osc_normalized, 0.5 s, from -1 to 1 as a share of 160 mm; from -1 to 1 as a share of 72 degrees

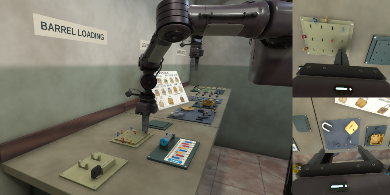R 417 -316 286, 0 0 -100, 0 -100 0, 110. L 520 145 36, 3 0 -100, -2 -100 0, 1. Base. Camera 185 856 325, 42 -89 -19, -90 -43 3

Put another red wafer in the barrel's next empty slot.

[0.000, 0.000, 0.000, 0.000, 0.000, 0.000, -1.00, -0.076, 0.033, 0.203, 0.000, 0.000, 0.000, 1.00, 0.000, 0.000, 0.000]
